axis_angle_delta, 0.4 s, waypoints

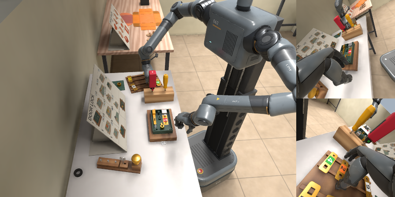R 339 -355 29, 1 0 -100, 22 98 0, 82, tips 17 -3 123, 28 96 125, 6 96 124, -13 40 67. L 426 165 143, 1 0 -100, -19 98 0, 34, tips 17 -22 124, 26 -72 124, 6 -72 125, -13 -40 66. Base. Camera 905 698 1005, -33 -65 -69, -89 47 -1

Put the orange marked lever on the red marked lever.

right position: -0.1 0.0 -0.7; rotation: -0.38 -0.18 -0.91 0.1; gripper: 7.9; thumb: 0.0 0.3 0.0; index: 0.0 -0.3 0.0; middle: 0.0 -0.3 0.0; ring: 0.0 0.0 0.0
left position: 0.0 0.0 0.0; gripper: 3.4; thumb: 0.0 0.0 0.0; index: 0.0 0.1 0.0; ring: 0.0 0.0 0.0
base: 0.0 0.0 0.0
